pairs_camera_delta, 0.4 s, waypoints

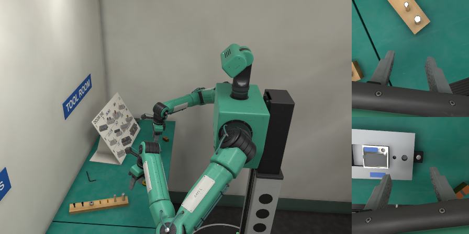R -126 134 1856, -20 84 51, -17 -54 82, 60. L -181 302 1390, -35 79 50, 57 -25 78, 49. Base. Camera 1071, 3 -89 -46

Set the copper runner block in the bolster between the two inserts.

R: position x=+58 y=-41 z=+106 rotation rx=+1.4 ry=-20.9 rz=-20.2 | L: position x=+0 y=+0 z=+0 rotation rx=-0.1 ry=+0.0 rz=+0.0 | base forward=+0 left=+0 turn_left=+0.0
